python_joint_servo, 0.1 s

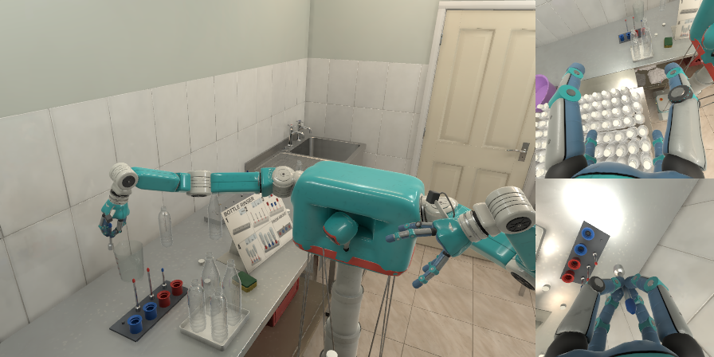R joints 59 72 -23 52 54 -99 85, 510 -686 388, 17 -27 -95, -23 -95 23, 4, tips 0 -9 123, 9 0 121, 0 8 123, -9 0 122. L joints 74 62 -21 87 -60 96 -92, 460 227 576, 7 -74 -67, -85 -39 34, 126, tips 0 73 123, 73 0 123, 0 -73 123, -73 0 123. Torso joints 607. Base. Camera 1219 268 1041, -82 -43 -39, -47 88 1
right.servo_j([1.037, 1.262, -0.408, 0.913, 0.950, -1.731, 1.487])
right.gripper.move(0.004)
right.move_thumb(0.000, -0.009, 0.123)
right.move_index(0.009, 0.000, 0.121)
right.move_middle(0.000, 0.008, 0.123)
right.move_ring(-0.009, 0.000, 0.122)
left.servo_j([1.285, 1.086, -0.365, 1.527, -1.040, 1.671, -1.611])
left.gripper.move(0.126)
left.move_thumb(0.000, 0.073, 0.123)
left.move_index(0.073, 0.000, 0.123)
left.move_middle(0.000, -0.073, 0.123)
left.move_ring(-0.073, 0.000, 0.123)
torso.move(0.607)
base.move(0.000, 0.000, 0.000)

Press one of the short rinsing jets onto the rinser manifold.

right.servo_j([1.033, 1.265, -0.406, 0.917, 0.952, -1.731, 1.489])
right.gripper.move(0.000)
right.move_thumb(0.000, -0.004, 0.120)
right.move_index(0.004, -0.001, 0.120)
right.move_middle(0.000, 0.002, 0.120)
right.move_ring(-0.003, -0.001, 0.119)
left.servo_j([1.284, 1.087, -0.364, 1.530, -1.039, 1.670, -1.609])
base.move(-0.025, 0.000, 0.000)
